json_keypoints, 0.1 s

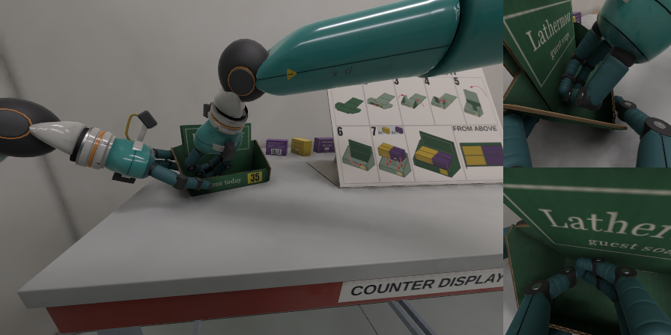R 543 159 24, 42 47 -78, 70 -71 -5, 0, tips 0 -11 145, 12 -6 139, -12 0 144. L 506 163 28, 57 -68 -46, -79 -61 -6, 84, tips 0 42 146, 12 -59 145, -12 -59 145. Base. Head 7 19. Camera 195 11 158, 94 11 -32, 12 -99 0
{"right": {"points": [492.8, 102.8, 117.0, 536.3, 165.9, 24.2, 550.3, 151.7, 23.2], "thumb": [0.0, -11.0, 144.5], "index": [11.5, -5.9, 139.4], "middle": [-11.5, 0.2, 144.0]}, "left": {"points": [438.1, 244.9, 83.8, 465.3, 131.3, 25.0, 547.2, 195.0, 31.5], "thumb": [0.0, 42.2, 145.9], "index": [11.5, -59.0, 145.3], "middle": [-11.5, -58.7, 145.2]}, "base": [0.0, 0.0, 0.000], "head": [0.120, 0.328]}

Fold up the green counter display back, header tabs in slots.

{"right": {"points": [490.9, 99.9, 117.1, 534.6, 162.9, 24.2, 548.8, 148.2, 23.2], "thumb": [0.0, -9.9, 143.6], "index": [11.5, 4.9, 145.8], "middle": [-11.5, 1.5, 145.4]}, "left": {"points": [431.7, 237.5, 85.1, 461.2, 127.6, 26.4, 533.0, 179.7, 32.4], "thumb": [0.0, 12.3, 138.4], "index": [11.5, -22.5, 144.4], "middle": [-11.5, -16.9, 142.5]}}
